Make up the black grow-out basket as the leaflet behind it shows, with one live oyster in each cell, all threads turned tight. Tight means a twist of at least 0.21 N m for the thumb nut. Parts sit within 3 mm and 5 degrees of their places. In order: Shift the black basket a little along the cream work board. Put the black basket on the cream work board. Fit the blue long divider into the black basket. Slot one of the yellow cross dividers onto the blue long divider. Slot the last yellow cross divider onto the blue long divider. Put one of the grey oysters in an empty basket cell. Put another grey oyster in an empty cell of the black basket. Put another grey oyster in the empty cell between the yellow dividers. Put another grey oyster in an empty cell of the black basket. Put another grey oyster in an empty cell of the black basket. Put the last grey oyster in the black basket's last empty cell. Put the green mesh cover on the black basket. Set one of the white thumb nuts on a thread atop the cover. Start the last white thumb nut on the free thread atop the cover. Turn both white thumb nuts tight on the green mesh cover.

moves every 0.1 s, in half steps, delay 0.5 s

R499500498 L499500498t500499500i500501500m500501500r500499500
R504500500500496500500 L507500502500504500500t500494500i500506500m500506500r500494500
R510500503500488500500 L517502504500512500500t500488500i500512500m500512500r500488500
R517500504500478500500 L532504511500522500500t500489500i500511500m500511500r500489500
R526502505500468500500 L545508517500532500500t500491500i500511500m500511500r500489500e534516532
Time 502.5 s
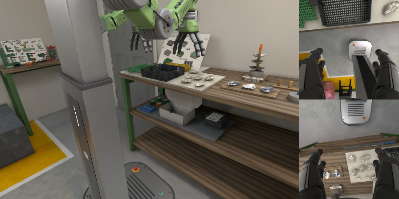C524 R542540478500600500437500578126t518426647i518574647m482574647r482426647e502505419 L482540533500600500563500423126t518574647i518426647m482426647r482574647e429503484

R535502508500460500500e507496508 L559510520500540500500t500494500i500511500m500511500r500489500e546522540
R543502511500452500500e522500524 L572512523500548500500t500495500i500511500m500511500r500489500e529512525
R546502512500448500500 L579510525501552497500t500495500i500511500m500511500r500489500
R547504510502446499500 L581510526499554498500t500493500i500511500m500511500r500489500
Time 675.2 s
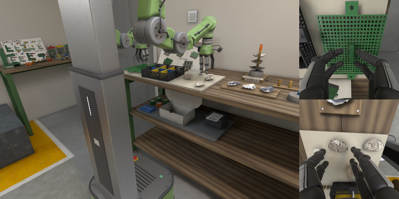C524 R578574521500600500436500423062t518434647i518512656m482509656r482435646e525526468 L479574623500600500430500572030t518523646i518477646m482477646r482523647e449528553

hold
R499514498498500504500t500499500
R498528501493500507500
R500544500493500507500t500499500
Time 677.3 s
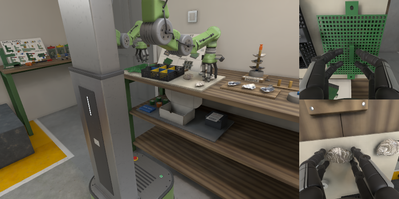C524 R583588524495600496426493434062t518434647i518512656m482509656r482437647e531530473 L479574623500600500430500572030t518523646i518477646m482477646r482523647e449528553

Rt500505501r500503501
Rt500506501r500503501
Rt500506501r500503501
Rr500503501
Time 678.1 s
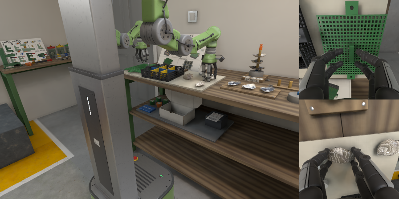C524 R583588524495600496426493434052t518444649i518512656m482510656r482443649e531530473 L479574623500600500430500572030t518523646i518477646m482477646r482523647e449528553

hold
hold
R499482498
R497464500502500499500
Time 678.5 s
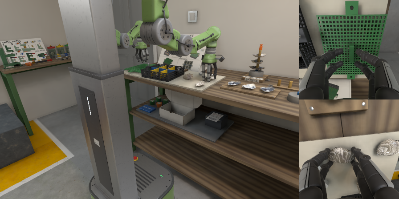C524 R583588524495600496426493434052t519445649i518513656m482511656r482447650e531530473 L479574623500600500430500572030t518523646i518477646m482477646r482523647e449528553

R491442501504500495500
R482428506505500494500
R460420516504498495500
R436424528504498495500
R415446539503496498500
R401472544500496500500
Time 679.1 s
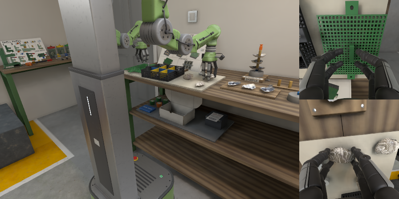C524 R583584524495600496426494434052t519445649i518513656m482511656r482448650e531528473 L479574623500600500430500572030t518523646i518477646m482477646r482523647e449528553

R396490547498496501500
R394498548501494502500
R394500548501494502500
R394500548501496502500e474500519
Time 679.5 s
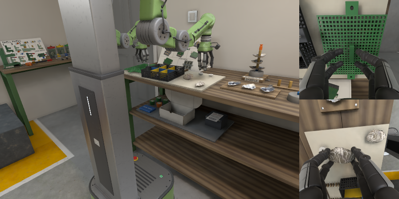C524 R575569528500600500426500433052t519445649i518513656m482511656r482448650e526524472 L479574623500600500430500572030t518523646i518477646m482477646r482523647e449528553

R394498548501496502500e473496521
R394498548501496502500
R394500548501496502500
R396500547501496502500
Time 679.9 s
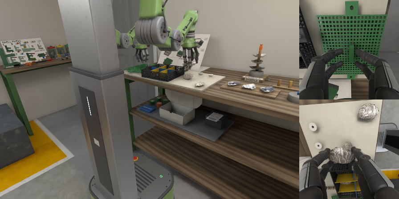C524 R557565537501600500428500431052t519445649i518513656m482511656r482448650e518524473 L479574623500600500430500572030t518523646i518477646m482477646r482523647e449528553

R396498547501494502500
R396496547501494502500
R398498546501496502500
R404500544501496502500
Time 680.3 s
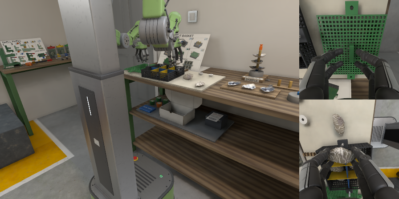C524 R531565549501600500431500428052t519445649i518513656m482511656r482448650e512524477 L479574623500600500430500572030t518523646i518477646m482477646r482523647e449528553

R424510534
R446522524
R473528510
R493524500
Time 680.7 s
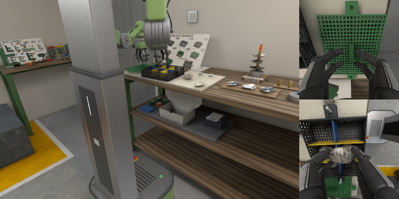C524 R509565560501600500433500425052t519445649i518513656m482511656r482448650e505524486 L479574623500600500430500572030t518523646i518477646m482477646r482523647e449528553

R502514496
R502504496501498502500
hold
hold
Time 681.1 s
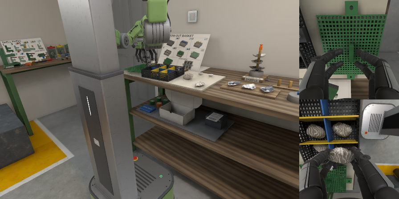C524 R492568568501600499435500424052t519445649i518513656m482511656r482448650e499524493 L479574623500600500430500572030t518523646i518477646m482477646r482523647e449528553

R496510498
R492524499
R494538499502498499500
R499542498
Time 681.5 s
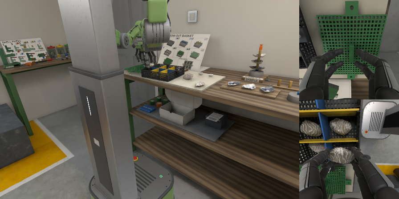C524 R491572568500600500435500424052t519445649i518513656m482511656r482448650e499526493 L479574623500600500430500572030t518523646i518477646m482477646r482523647e449528553

R500544497
R500538497
R501530494r500503500
R499522496
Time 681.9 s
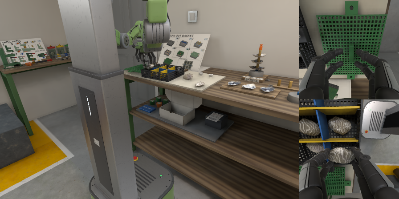C524 R490574568500600500435499424052t519445649i518513656m482511656r482448650e499527493 L479574623500600500430500572030t518523646i518477646m482477646r482523647e449528553

R499512496r500503500
Rr500503500
Rr500503500
Rr500503500
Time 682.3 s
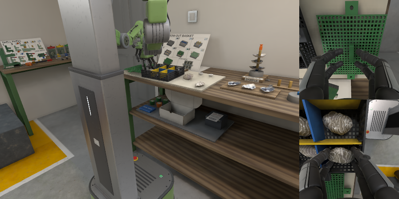C524 R490583569500600500436500423051t519445649i518512656m482511656r482448650e499531492 L479574623500600500430500572030t518523646i518477646m482477646r482523647e449528553

Rt500496499m500499500r500499499
Rm500499500r500499499
Rt500496499m500499500
Rt500496499r500499499
Rt500496499i500501500m500501500
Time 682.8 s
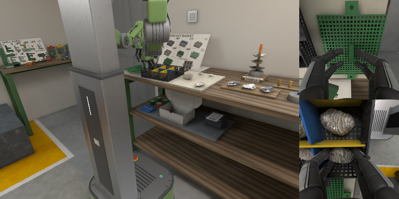C524 R490586569500600500436500423051t519445649i518512656m482511656r482453650e499532492 L479574623500600500430500572030t518523646i518477646m482477646r482523647e449528553

Ri500501500r500499499
Rt500496499i500501500m500501500
Rt500496499r500499499
hold
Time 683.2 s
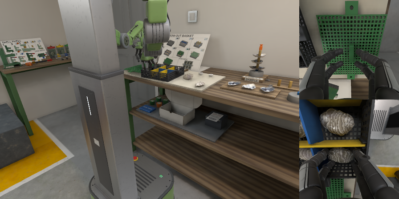C524 R490586568500600500436500423054t519441648i518511656m482510656r482452649e499532492 L479574623500600500430500572030t518523646i518477646m482477646r482523647e449528553

hold
R500488497t500489498r500489497
R500474497r500487497
R499458498t500488498r500486497
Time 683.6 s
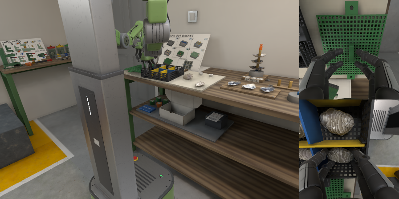C524 R490586568500600500436500423053t519440648i518509655m482511656r482451648e499532492 L479574623500600500430500572030t518523646i518477646m482477646r482523647e449528553

R500448500t500487497r500487497
R502446499t500486496r500498500
R502450499r500506502
R500464497r500509502
R500478497r500507502
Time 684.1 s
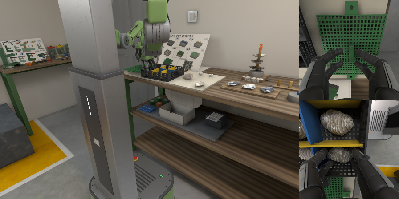C524 R490584568500600500436499423055t519437648i518508655m482510656r482446646e499531492 L479574623500600500430500572030t518523646i518477646m482477646r482523647e449528553

R500490497r500504501
hold
hold
R500498497r500501500
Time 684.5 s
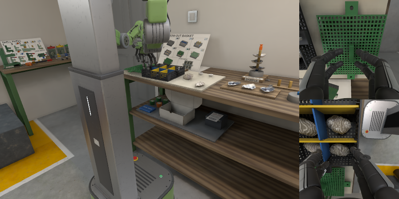C524 R490574568500600500436500423072t519423644i518511656m482511656r482438645e499527493 L479574623500600500430500572030t518523646i518477646m482477646r482523647e449528553

R500496497
hold
R499496498
hold
hold
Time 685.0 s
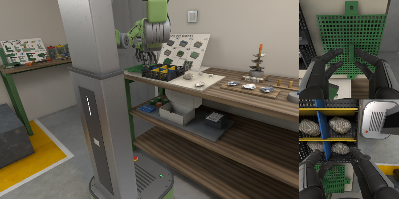C524 R490571568500600500436500423073t519422644i518511656m482511656r482445647e499526493 L479574623500600500430500572030t518523646i518477646m482477646r482523647e449528553

R513500484
R528500470500502500500
R545498453
R558498439
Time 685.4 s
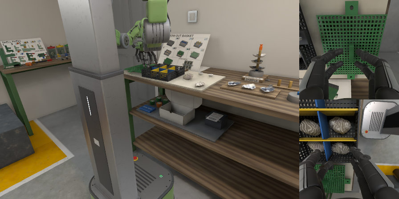C524 R490571568500600500436500423073t519422644i518511656m482511656r482446647e499526493 L479574623500600500430500572030t518523646i518477646m482477646r482523647e449528553

R572500425
R583500416499502498500
R585500413
R585500413497502500500
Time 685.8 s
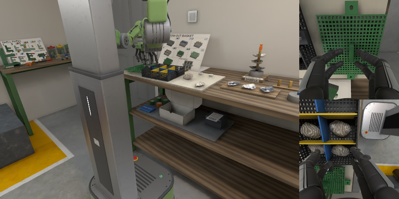C524 R493571566500600500436500424073t519422644i518511656m482511656r482446647e500527490 L479574623500600500430500572030t518523646i518477646m482477646r482523647e449528553

R587500411
R588500413499502498500
R588500413499502498500
R587500411
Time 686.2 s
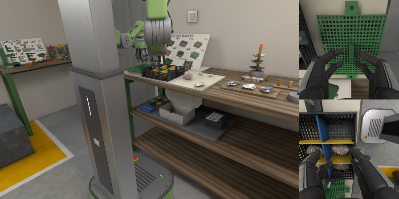C524 R507571551500600501435501424073t519422644i518511656m482511656r482446647e505530476 L479574623500600500430500572030t518523646i518477646m482477646r482523647e449528553

R588500410497502500500
R587500411
R585500413499502498500
R583502416499502498500
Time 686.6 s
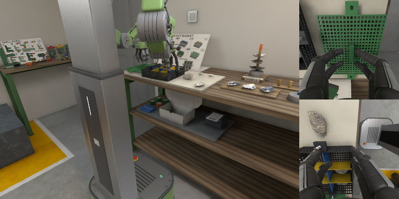C524 R526571533500600501434501425073t519422644i518511656m482511656r482446647e507530461 L479574623500600500430500572030t518523646i518477646m482477646r482523647e449528554

R571502427
R558506439
R537512462
R519520482499502498500
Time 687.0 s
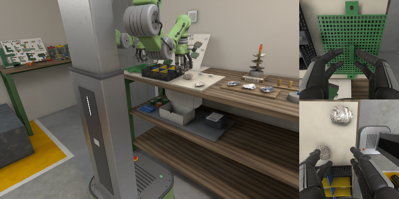C524 R542570517499600501433500426073t519422644i518511656m482511656r482446647e506529451 L479574623500600500430500572030t518523646i518477646m482477646r482523647e449528553

R507514493
hold
hold
Rt500502500r500493500
